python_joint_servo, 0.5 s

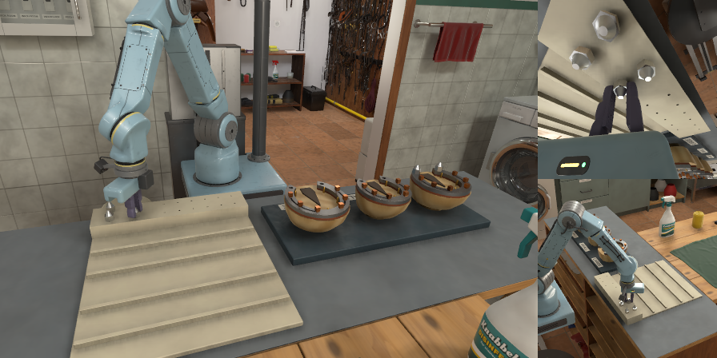R joints 46 23 12 120 -20 43 -100, 396 -250 59, 0 -1 -100, -87 50 0, 17. Torso joints 437. Base. Camera 1159 -196 486, -85 30 -44, 31 95 3
arm.servo_j([0.811, 0.406, 0.214, 2.100, -0.341, 0.749, -1.743])
arm.gripper.move(0.017)
torso.move(0.437)
base.move(0.000, 0.000, 0.000)

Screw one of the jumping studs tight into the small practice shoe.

arm.servo_j([0.768, 0.297, 0.254, 2.100, -0.348, 0.884, -1.759])
arm.gripper.move(0.000)
